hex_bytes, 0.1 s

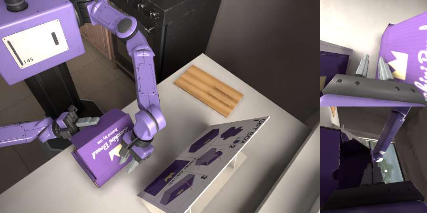R -168 661 373, 92 -39 -5, -35 -87 36, 6. L -57 741 261, -34 88 -33, -70 0 72, 30. Base. Camera 828, 6 83 56, 100 -7 0

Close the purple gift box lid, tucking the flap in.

80F7A97EF8717F68529FC800800800800800800AD2800800800
